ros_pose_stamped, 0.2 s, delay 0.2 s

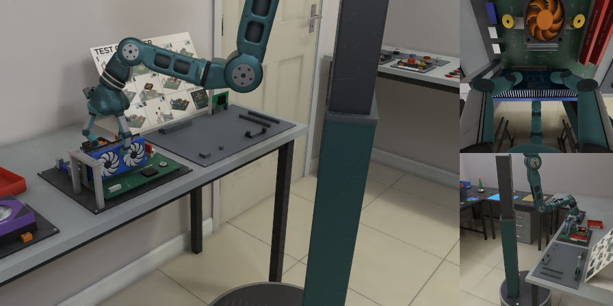R 444 106 100, -4 1 -100, -85 -53 3, 57, tips 0 -37 153, 32 18 153, -32 18 152. Base. Camera -83 1042 579, 21 -88 -43, -97 -25 2
pose: {position: {x: 0.4443, y: 0.1064, z: 0.1002}, orientation: {x: 0.873, y: -0.487, z: -0.018, w: 0.007}}
gripper: {position: 0.0568}
thumb: {thumb_x: 0.0000, thumb_y: -0.0366, thumb_z: 0.1528}
index: {index_x: 0.0318, index_y: 0.0183, index_z: 0.1526}
middle: {middle_x: -0.0318, middle_y: 0.0184, middle_z: 0.1521}
base: {forward: 0.0000, left: 0.0000, turn_left: 0.000}

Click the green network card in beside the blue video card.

pose: {position: {x: 0.4442, y: 0.1064, z: 0.1246}, orientation: {x: 0.873, y: -0.487, z: -0.018, w: 0.007}}
thumb: {thumb_x: 0.0000, thumb_y: -0.0371, thumb_z: 0.1528}
index: {index_x: 0.0323, index_y: 0.0185, index_z: 0.1521}
middle: {middle_x: -0.0315, middle_y: 0.0186, middle_z: 0.1520}
